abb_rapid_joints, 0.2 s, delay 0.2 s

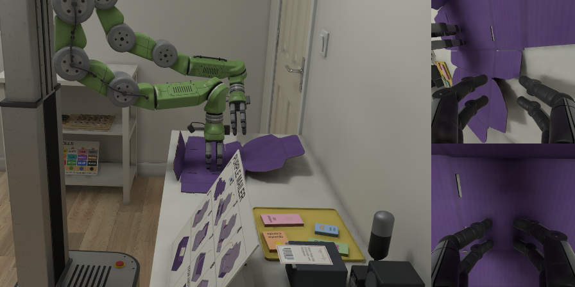R joints -20 -4 50 46 36 -112 -36, 503 -48 19, 3 0 -100, -4 100 0, 30, tips 18 -23 147, 18 23 147, -18 23 147, -18 -23 147. L joints 17 22 34 26 77 -112 -79, 598 184 69, 7 -66 -75, 14 75 -64, 45, tips 18 30 147, 18 -30 146, -18 -31 146, -18 30 146. Torso joints 741. Base. Camera 473 -1681 689, 2 94 -34, 100 0 5
T_ROB_R: MoveAbsJ [-19.8,-3.9,50.4,46.5,35.7,-111.5,-36.1], vmax, fine, tool0;
T_ROB_R: g_MoveTo 29.9;
T_ROB_R: Set_thumb [18.5,-22.8,147.1];
T_ROB_R: Set_index [18.4,23.1,146.8];
T_ROB_R: Set_middle [-18.4,22.9,146.7];
T_ROB_R: Set_ring [-18.4,-23.2,146.6];
T_ROB_L: MoveAbsJ [16.7,22.5,34.5,26.2,77.0,-112.3,-78.6], vmax, fine, tool0;
T_ROB_L: g_MoveTo 44.8;
T_ROB_L: Set_thumb [18.4,30.3,146.8];
T_ROB_L: Set_index [18.4,-30.5,146.5];
T_ROB_L: Set_middle [-18.4,-30.6,146.3];
T_ROB_L: Set_ring [-18.4,30.3,146.5];
Set_torso [740.9];
Set_base [0.0,0.0,0.0];

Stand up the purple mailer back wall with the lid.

T_ROB_R: MoveAbsJ [-20.1,-4.6,48.8,47.5,33.5,-107.9,-37.3], vmax, fine, tool0;
T_ROB_R: g_MoveTo 42.8;
T_ROB_R: Set_thumb [18.7,-24.2,146.4];
T_ROB_R: Set_index [18.4,33.5,149.8];
T_ROB_R: Set_middle [-18.4,23.4,147.2];
T_ROB_R: Set_ring [-18.4,-23.3,146.9];
T_ROB_L: MoveAbsJ [15.0,33.3,20.0,22.0,74.4,-103.7,-89.0], vmax, fine, tool0;
T_ROB_L: g_MoveTo 50.3;
T_ROB_L: Set_thumb [18.4,33.5,146.8];
T_ROB_L: Set_index [18.4,-33.0,146.5];
T_ROB_L: Set_middle [-18.4,-33.1,146.3];
T_ROB_L: Set_ring [-18.4,33.7,146.5];
Set_base [0.1,0.0,0.0];
